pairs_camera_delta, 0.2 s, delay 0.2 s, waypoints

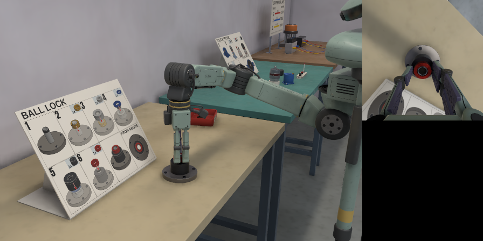R -4 101 1213, 0 95 32, 15 32 -94, 46. Base. Camera 1423, 0 -95 -32

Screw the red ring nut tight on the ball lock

position x=+0 y=-1 z=+0 rotation rx=-0.1 ry=-33.4 rz=-11.4 grip=-16 | base forward=-1 left=+0 turn_left=+0.0
